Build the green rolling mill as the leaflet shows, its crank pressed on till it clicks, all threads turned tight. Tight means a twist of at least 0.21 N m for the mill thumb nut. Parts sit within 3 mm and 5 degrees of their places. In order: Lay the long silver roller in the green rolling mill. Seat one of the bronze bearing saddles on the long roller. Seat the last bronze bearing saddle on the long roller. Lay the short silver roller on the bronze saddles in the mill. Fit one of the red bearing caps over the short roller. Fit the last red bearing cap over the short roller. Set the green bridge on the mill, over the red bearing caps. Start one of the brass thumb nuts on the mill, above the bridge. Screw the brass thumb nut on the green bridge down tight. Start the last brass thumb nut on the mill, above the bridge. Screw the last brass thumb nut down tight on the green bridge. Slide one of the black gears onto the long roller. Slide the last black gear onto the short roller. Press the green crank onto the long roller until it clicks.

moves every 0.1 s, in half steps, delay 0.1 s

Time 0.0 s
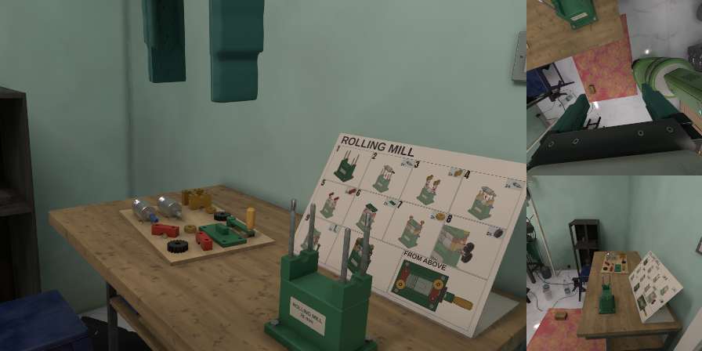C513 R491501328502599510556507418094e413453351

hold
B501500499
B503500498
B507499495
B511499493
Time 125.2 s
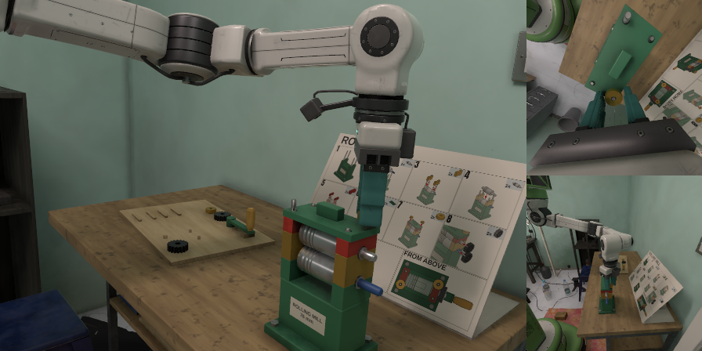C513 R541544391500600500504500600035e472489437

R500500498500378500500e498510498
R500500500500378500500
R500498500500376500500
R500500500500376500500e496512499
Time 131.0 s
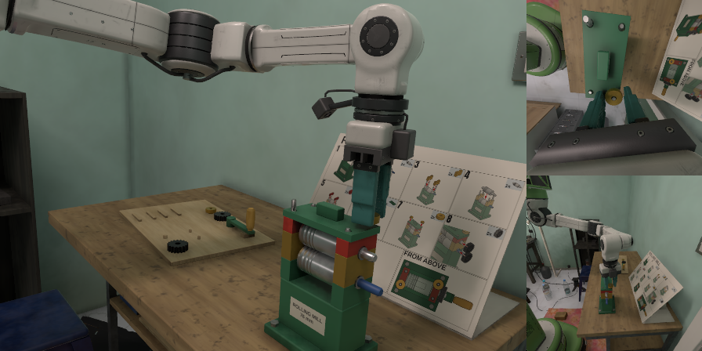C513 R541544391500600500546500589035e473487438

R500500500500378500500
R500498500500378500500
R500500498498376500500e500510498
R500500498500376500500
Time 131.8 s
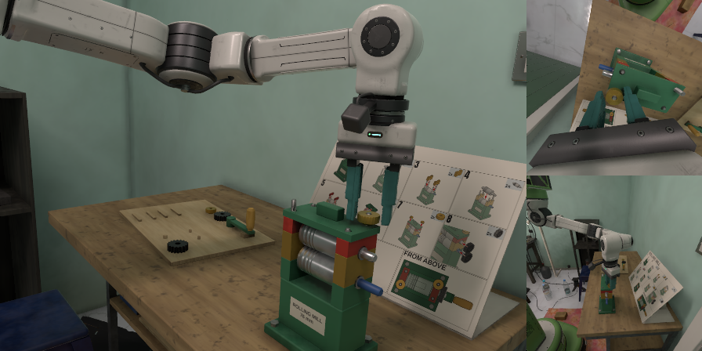C513 R541545391500600500403500526035e472493437

R500500500500376500465e497512496
R500500500500376500500
R500500500500386500500
R500500500500428500500
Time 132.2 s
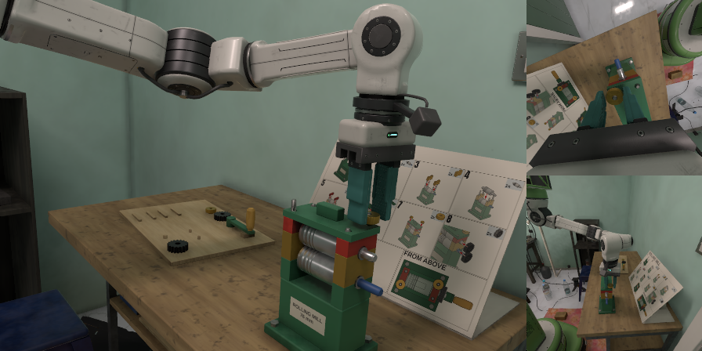C513 R540545390500600500425500434029e472496435

R500500500500472500500
hold
hold
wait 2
R500500500500550500500e501488506
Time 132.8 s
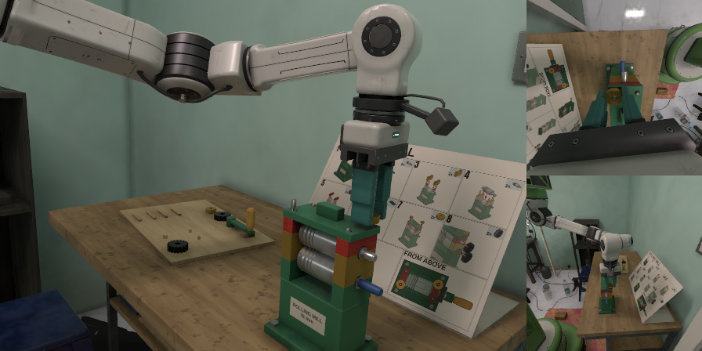C513 R540545390500600500434500425028e472497435

R500500500500598500500
R500500500500620500500
R500500500500622500500e501482506
R500500500500624500500
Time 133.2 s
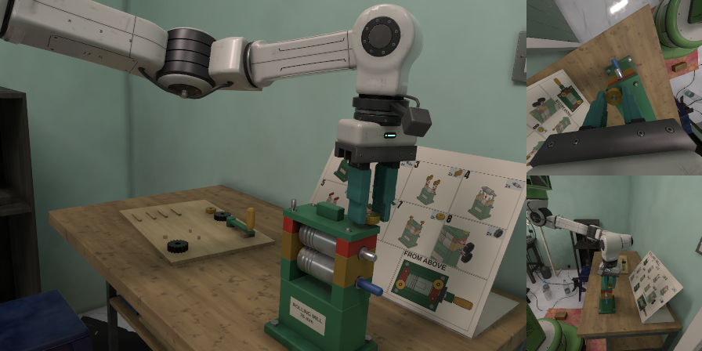C513 R540545390500600500402500482028e472494436

R500500500500624500500
R500500500500624500500e501486504
R500500500500624500500
R500500500500624500500
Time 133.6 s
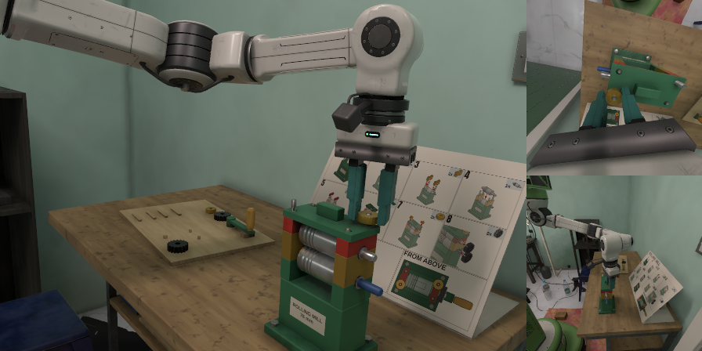C513 R540545390500600500418500557028e472492437

R500500500500624500500e501486504
R500500500500624500500
R500500500500622500500
R500500500500622500500e499490504
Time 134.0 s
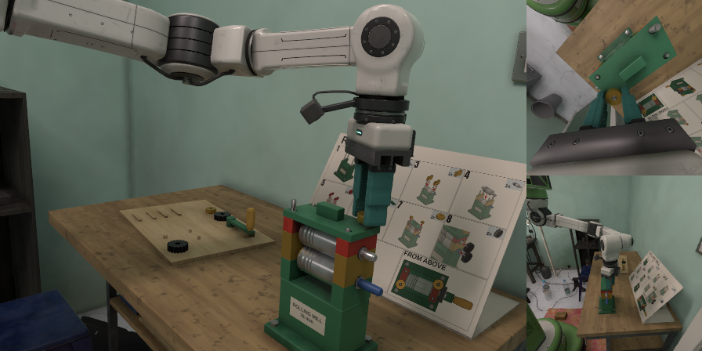C513 R540545390500600500493500600028e473489437

R500500500500624500500
R500500500500624500500
R500500500500624500500e499488504
R500500500500624500500
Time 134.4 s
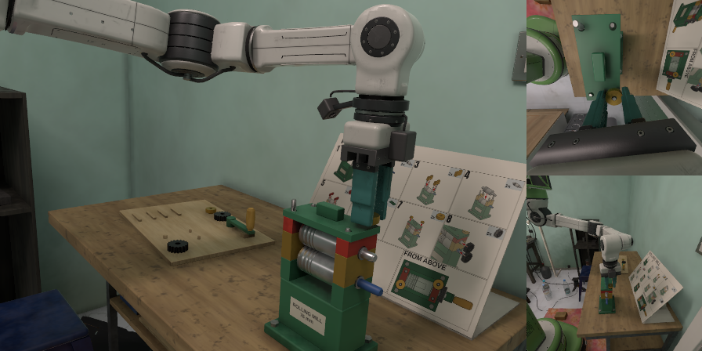C513 R540545390500600500573500568028e473487438

R500500502500624500500
R500500502500624500500e500492502
R500500502500622500500
R500500502500622500500
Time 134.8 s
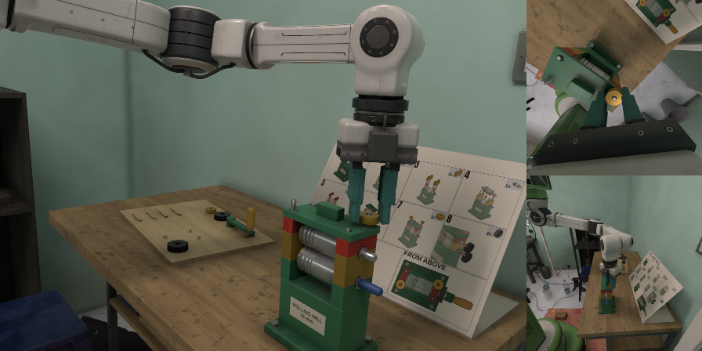C513 R540545390500600500597500474028e473485438

R500500502500624500500e500492502
R500500500500624500500
R500500500500624500510e502490500
R500500500500624500506
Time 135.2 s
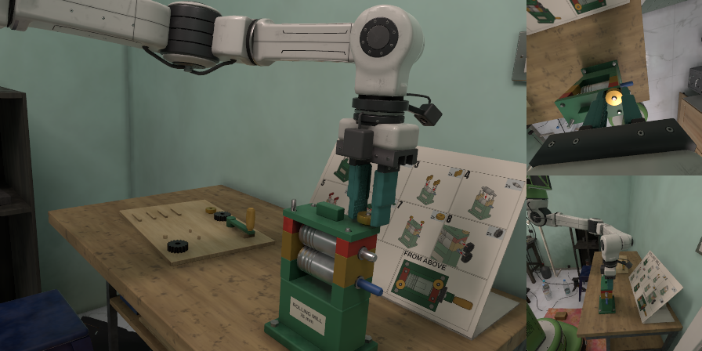C513 R540545390500600500550500414028e473484438

R500500500500614500500
R500500500500572500500
R500498500500522500500
R500498500500460500500e502494500
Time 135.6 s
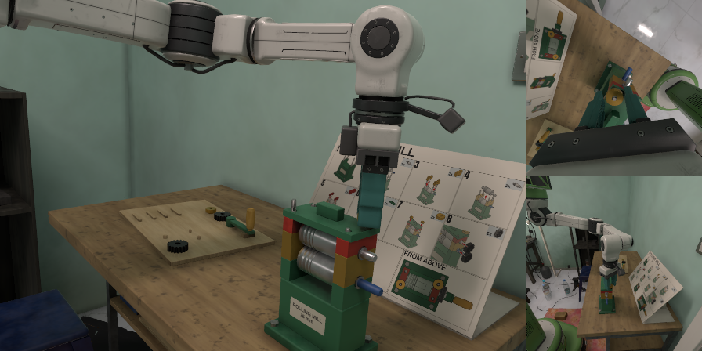C513 R540545391500600500477500403034e473483438

R500496500500412500500
R500496500500390500500
R500500500500386500500e500504500
R500500500502384500500
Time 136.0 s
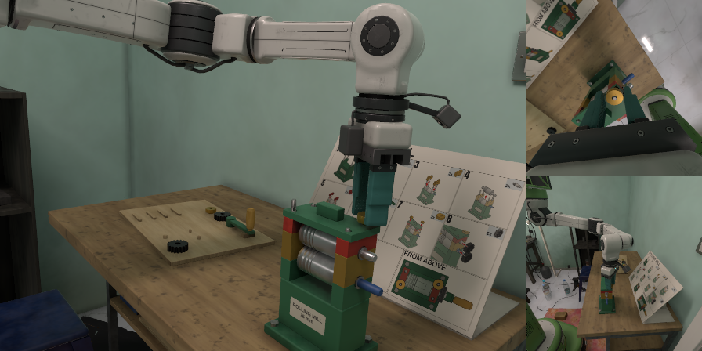C513 R540544391500600499537500407034e473484438

R500500500502384500500
R500500498500386500500e500508498
R500500500500386500500
R500498500500386500500e498504500
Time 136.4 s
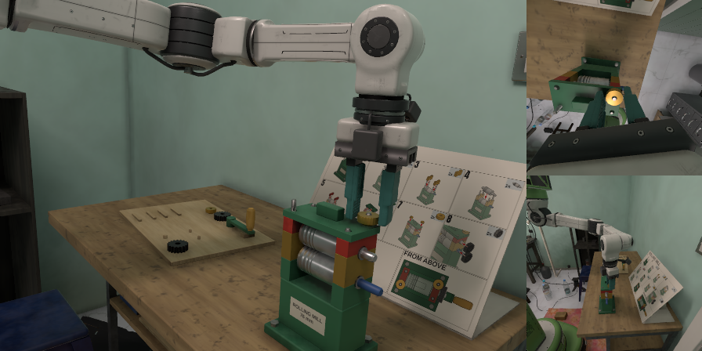C513 R540545391500600500590500455034e473485438

R500500500500386500500
R500500500500386500500
R500500500500386500500e498506500
R500500500500386500500
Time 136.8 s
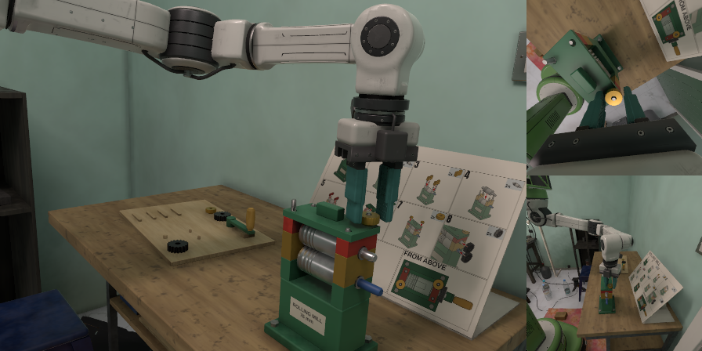C513 R541545391500600500593500536034e473487438

R500500500500384500500
R500500498500384500500e500506498
R498498498500386500500
R500498500500386500500
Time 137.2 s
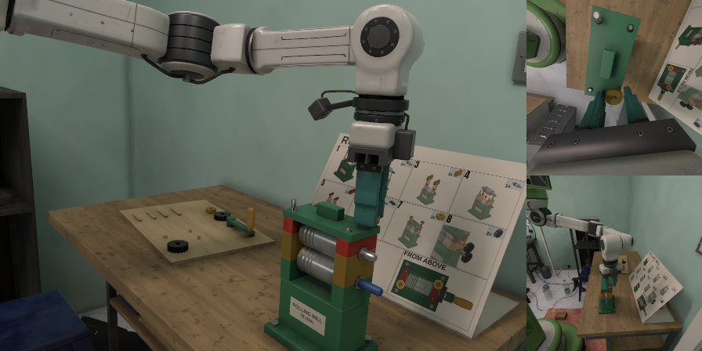C513 R541544391500600500526500597034e473488438

R500500500500386500500e500510498
R500500500500386500500
R498500500500386500466
R500500500500386500500e498508498
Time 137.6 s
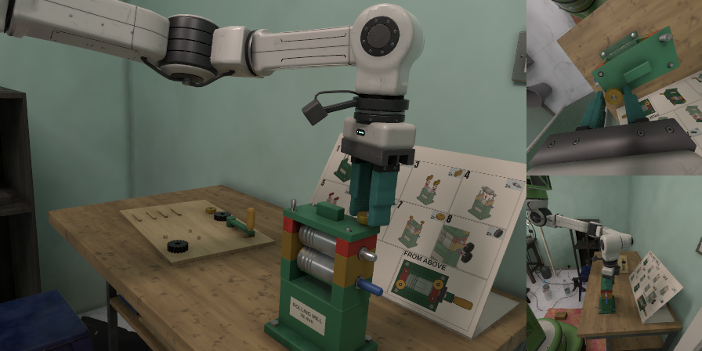C513 R540545391500600500447500585034e472491437

R500500498500392500500
R500500500500430500500
R500500500
hold
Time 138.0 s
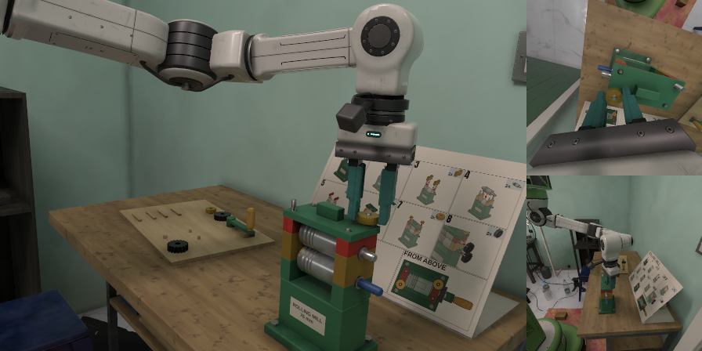C513 R540544391500600500408500538029e472492437

hold
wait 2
R500500500500542500500
R500500500500586500500
R500500500500604500500e501486504
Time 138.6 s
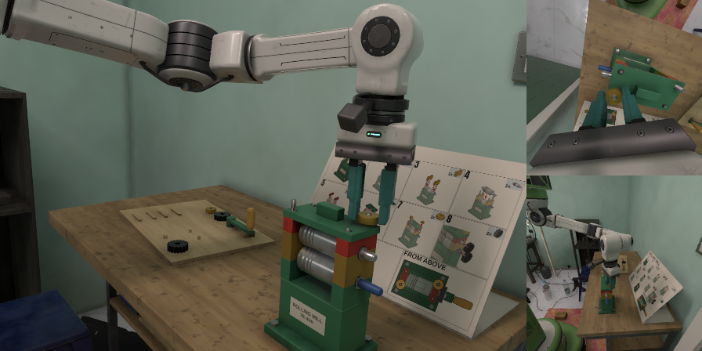C513 R540544391500600500412500548029e472492437

R500500500500604500500
R500500500500606500500
R500500500500606500500e501488504
R500500500500606500500
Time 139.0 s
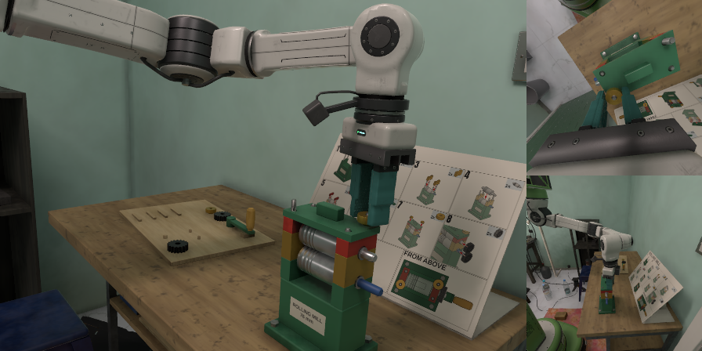C513 R541545390500600500479500598029e473489437

R500500500500606500500
R500500500500606500500
R500500500500602500500e502486502
R500500502500586500500
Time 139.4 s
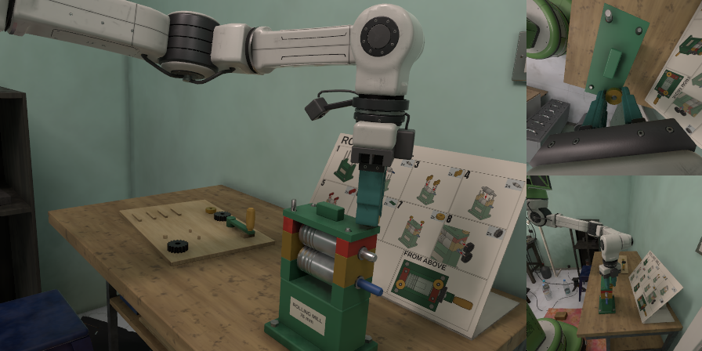C513 R541545390500600500552500585029e473487438

R500500502500568500500
R500500502500560500500
R500498502500558500500
R500498502500558500500
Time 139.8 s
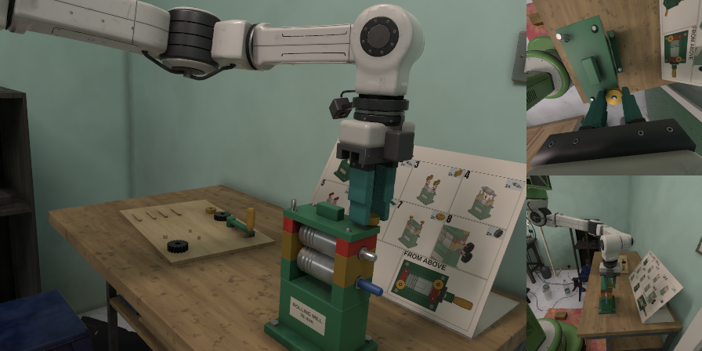C513 R540545390500600500587500549029e473486438

R500498502500556500500
R500498502500556500500e500490502
R500498502500558500500
R500498502500558500500
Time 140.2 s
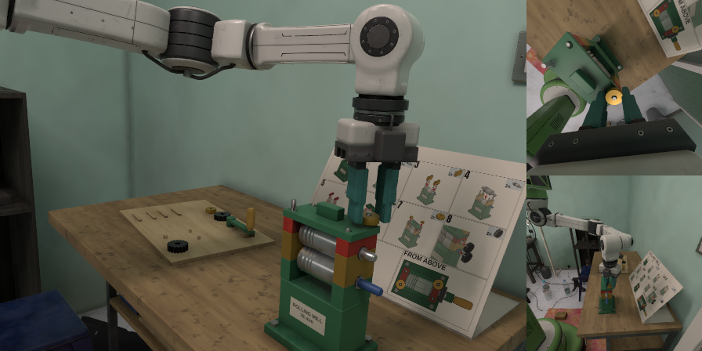C513 R540545390500600500599500515029e473486438

R500498502500556500500
R500498502500556500500
R500498502502558500500
R500498502502558500500e502492500
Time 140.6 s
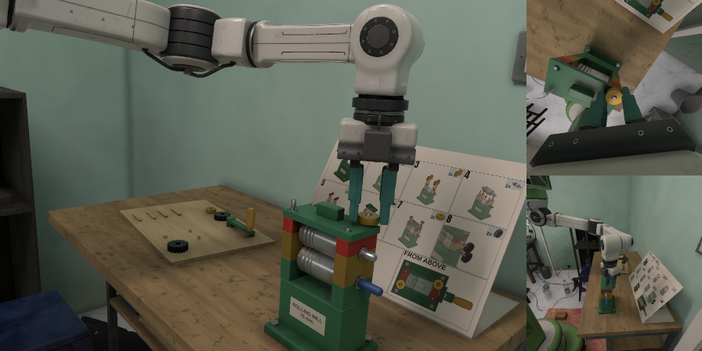C513 R540545390500600500595500468029e473485438

R500498502500558500500
R500498502500558500500
R500498502500556500500
R500498500500542500500
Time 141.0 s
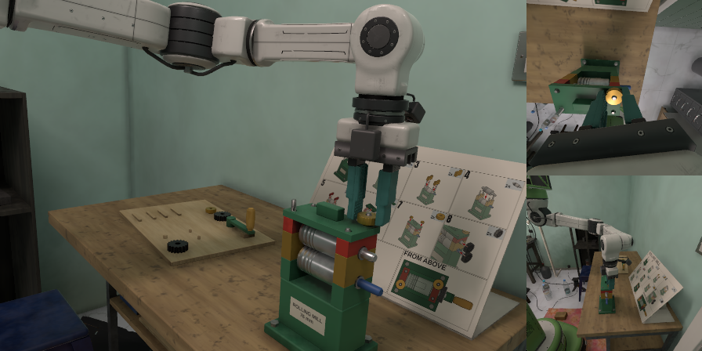C513 R540545391500600500577500437029e473484438

R500498500500528500500
R498498500500522500500e500492502
R498498500500520500500
R498498500500518500500
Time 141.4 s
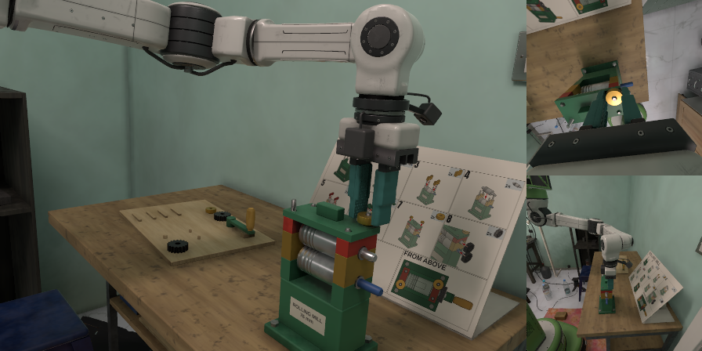C513 R541545391500600500558500418027e473484438

R500498500500520500500
R500498500500534500500
R500498500500548500500
R500500500500490500500
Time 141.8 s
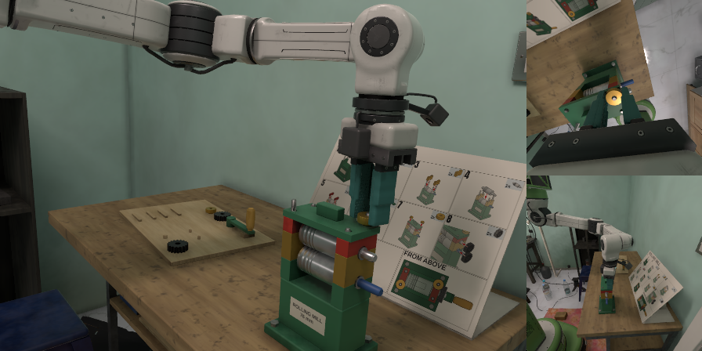C513 R541545391500600500541500409027e473484438

hold
hold
hold
hold
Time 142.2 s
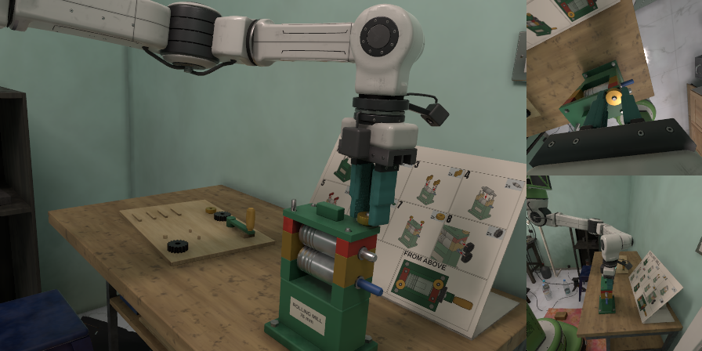C513 R541545391500600500548500412027e473484438

R500500500500510500500
R500500500500524500500
R500500500500534500500e502492500
R500500500500534500500
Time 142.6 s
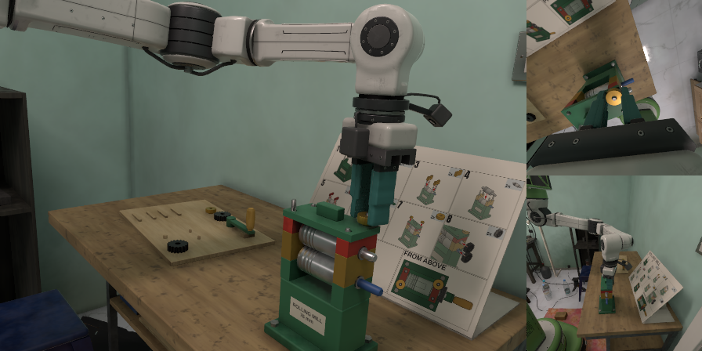C513 R541545391500600500539500408027e473484438

R500500500500524500500
hold
hold
R498500500500504500510
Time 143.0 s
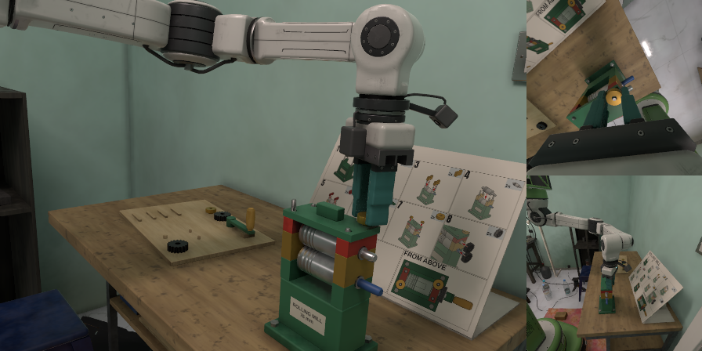C513 R541545391500600500528500404027e473483438

R498498500500504500508
hold
hold
hold
hold
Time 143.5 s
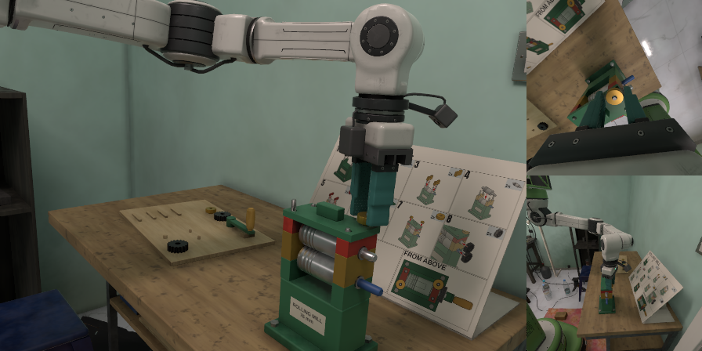C513 R540544391500600500527500404035e473483438

hold
hold
R500486498
R500470498
R496446499
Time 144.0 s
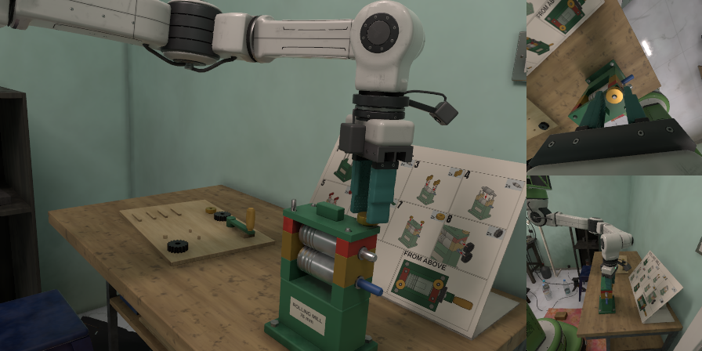C513 R540543390500600500527500404035e473483438

R488430501
R467422501e489456525
R445426501
R433438502
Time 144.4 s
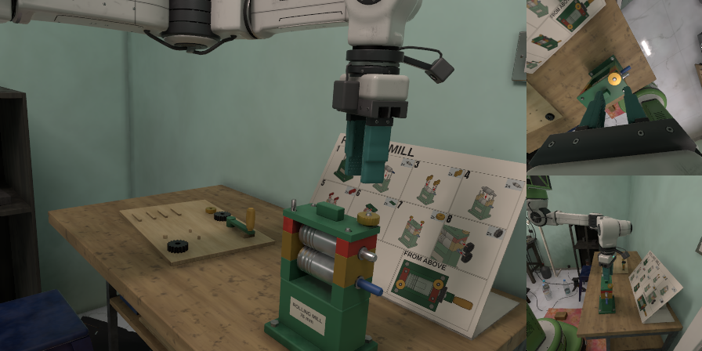C513 R534526391500600500527500404035e471474444

R433452500
R451466498
R471472500
R488484501
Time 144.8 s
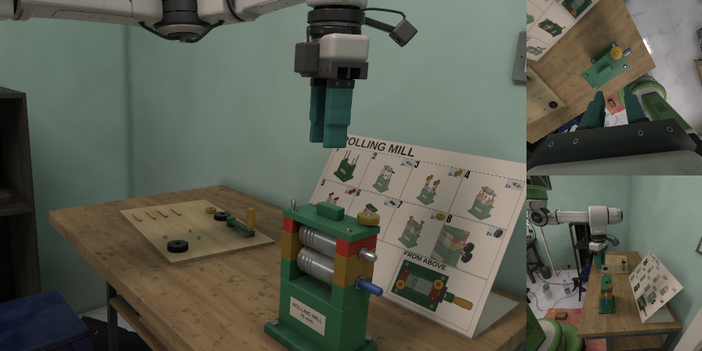C513 R524518391500600500527500404035e466471449

hold
hold
hold
B500500497
B500499487
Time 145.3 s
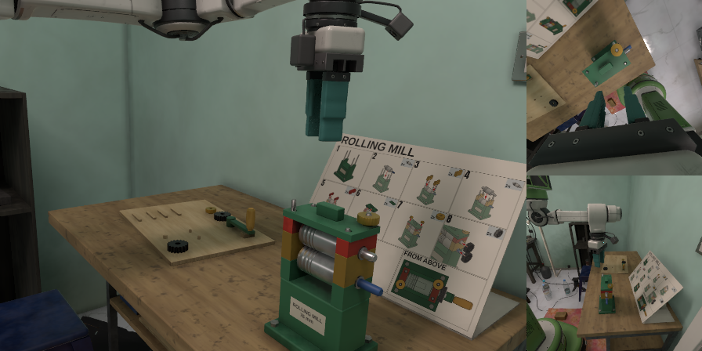C513 R523517391500600500527500404035e466471450

B500499473
B500498459
B501498448
B501497439
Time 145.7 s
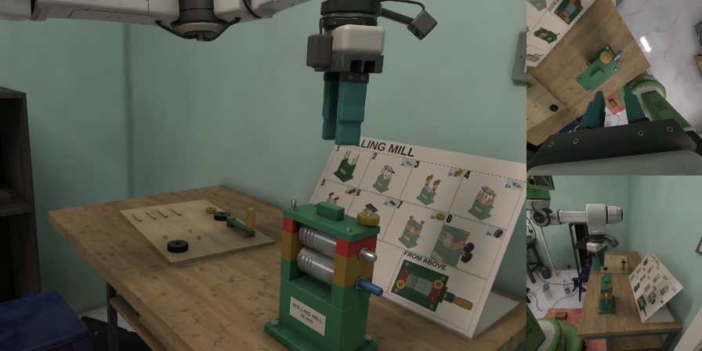C513 R530517381500600499517499401035e483471444

R500498500 B500497432
B500497428
B501497427
B501497430
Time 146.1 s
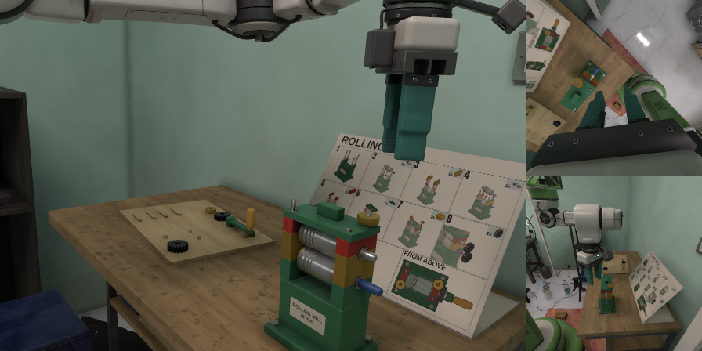C513 R543517357500600500496500400035e510471429

B500497435
B500497443
B501498454
B501498466
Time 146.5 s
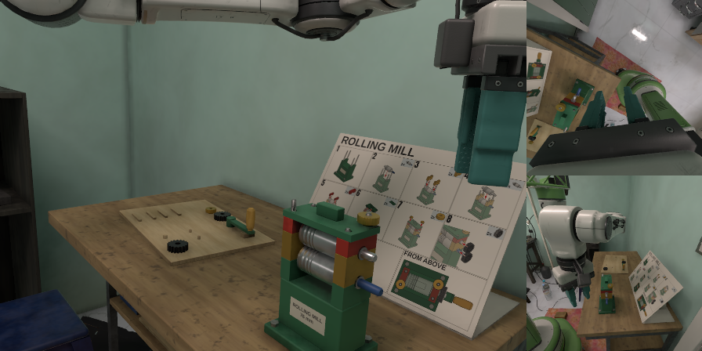C513 R550517335500600500478500402035e530471412

B500499480
hold
hold
hold
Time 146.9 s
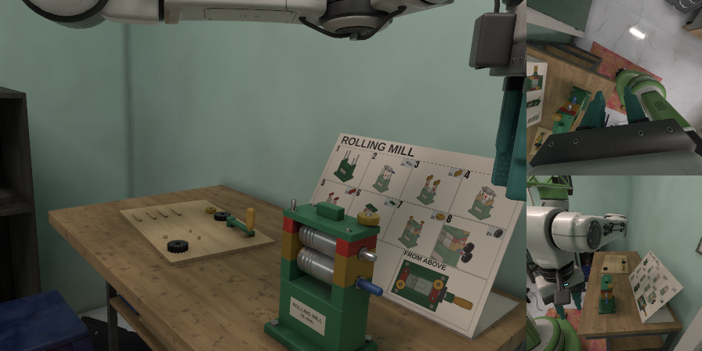C513 R551517329500600500473500404035e533471409

hold
hold
R500484500
R499470504
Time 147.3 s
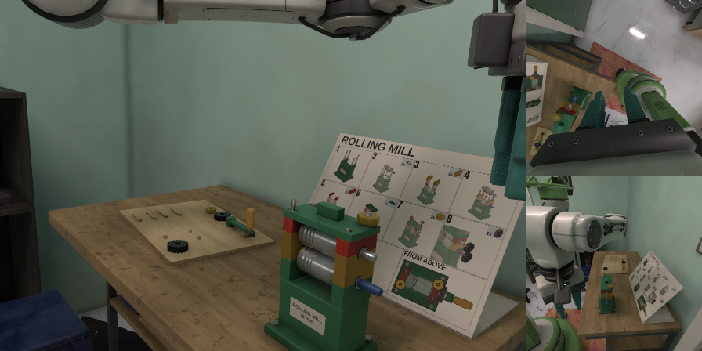C513 R551517329500600500473500404035e533471409

R496464519
R493468542
R487474574500496500500e485474573
R482482600502488498500e472460602
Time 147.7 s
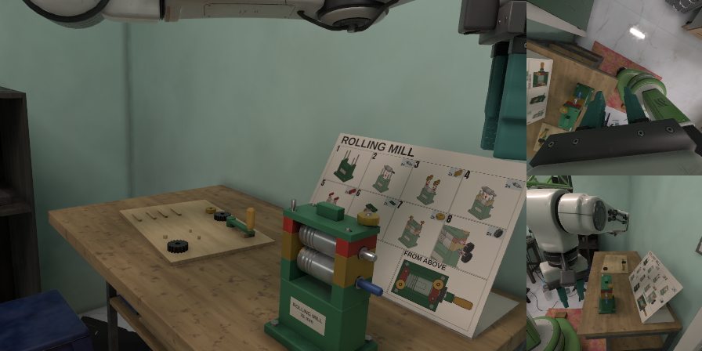C513 R550510335500600500473500404035e532468412

R478490619503472495500e462468612
R477498623504458491500e454484614
R479500623505448485500e449490607
R480502617506444480500e443484600
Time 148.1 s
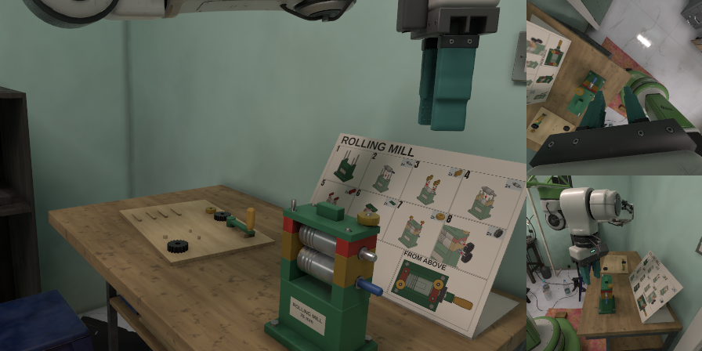C513 R546509360505600502496502400035e525462435

R482506608505444476500
R483506602505444474500
R483506595502444473500
R483506592501446473500
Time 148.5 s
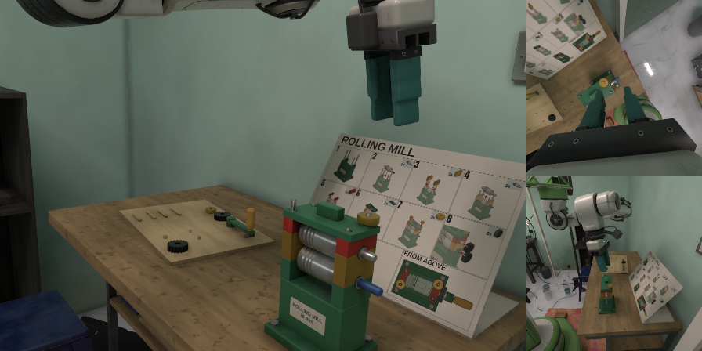C513 R542510382521597510537502407035e513459454

R482506588496446472500
R483506583494446473500e432500563
R482508581492446471500e429506560
R482508579488446472500e425510553
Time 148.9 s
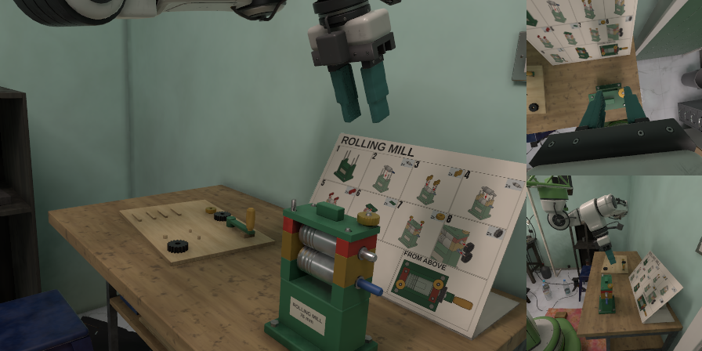C513 R538511401534592518569488429035e499459468

R480508578486446474500e423524553
R479508576484448475510e419532550
R479510574481448475500e410534548
R477512574479448476500e406542540
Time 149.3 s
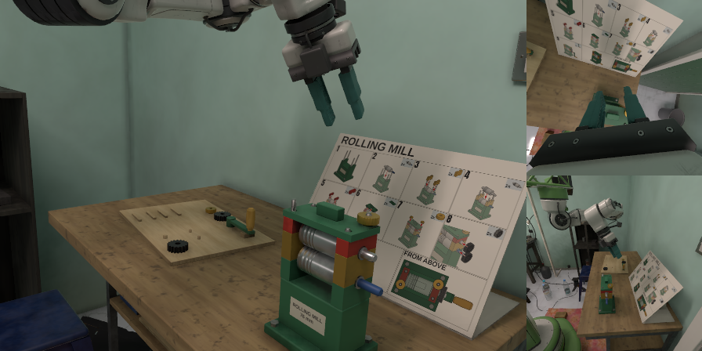C513 R534513417544587524586466462035e482464480

R477512574477448478500e402548537
R476512572474448481500
R474512571472448481500
R474514569472448483500
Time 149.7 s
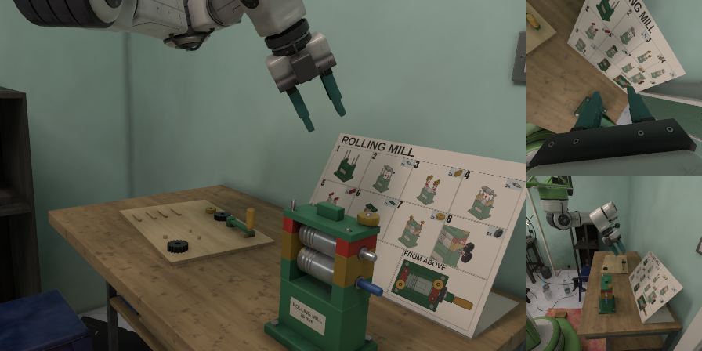C513 R528517435548584526585448509045e455477488

R474514569472448485500
R474514569470448486500
R472516569470448484500
R472516569472448483500
